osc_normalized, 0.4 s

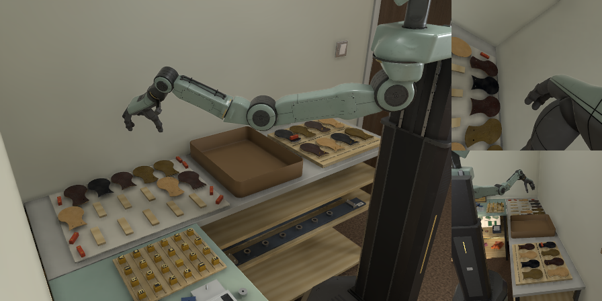R 673 -615 281, -23 -31 -92, 73 -68 4, 99, tips 19 -4 149, 30 115 150, 8 115 150, -13 49 80. Base. Camera 1106 736 879, -45 -77 -45, -86 51 -2

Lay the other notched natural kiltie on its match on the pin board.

[0.000, 0.000, 0.000, 0.000, 0.000, 0.000, -0.73, 0.000, 0.000, 0.000, 0.000, 0.000, 0.000, 0.000, 0.000, 0.000, 0.000, 0.000, 0.000, 0.660, 0.003, 0.017]
